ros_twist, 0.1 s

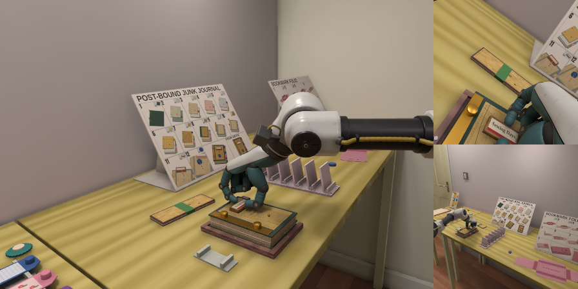R 598 -382 815, 9 6 -99, 84 -55 4, 9, tips 18 30 107, 18 62 109, 7 46 63, -10 43 56, -22 42 51. Base. Camera 574 177 1092, 12 -96 -25, -99 -11 -5

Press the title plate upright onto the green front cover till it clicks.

twist: {linear: {x: -0.001, y: 0.001, z: -0.012}, angular: {x: 0.00, y: 0.00, z: 0.00}}
gripper: {position: 0.000}
thumb: {thumb_x: 0.000, thumb_y: 0.000, thumb_z: 0.000}
index: {index_x: 0.000, index_y: 0.000, index_z: 0.000}
middle: {middle_x: 0.000, middle_y: 0.000, middle_z: 0.000}
ring: {ring_x: 0.000, ring_y: 0.000, ring_z: 0.000}
little: {little_x: 0.000, little_y: 0.000, little_z: 0.000}
cmd_vel: {linear: {x: 0.000, y: 0.000}, angular: {z: 0.00}}
